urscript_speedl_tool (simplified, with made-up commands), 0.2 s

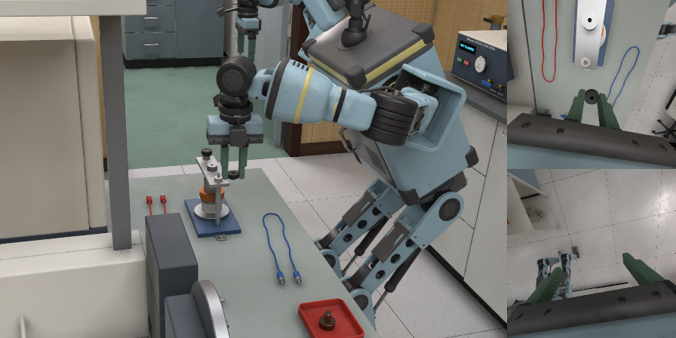R -5 501 2011, 0 100 0, -30 0 95, 110. L -20 545 1171, -1 100 -1, 98 1 18, 24. Base. Camera 716, 2 42 91, 100 -4 0

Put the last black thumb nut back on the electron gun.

right: speedl(in_tool([0.000, 0.000, 0.000, 0.00, 0.00, 0.00]), a=5)
right: rq_move(0)
left: speedl(in_tool([0.130, -0.039, -0.094, 0.01, 0.04, -1.76]), a=5)
left: rq_move(223)
set_base([0.000, 0.000, 0.00])
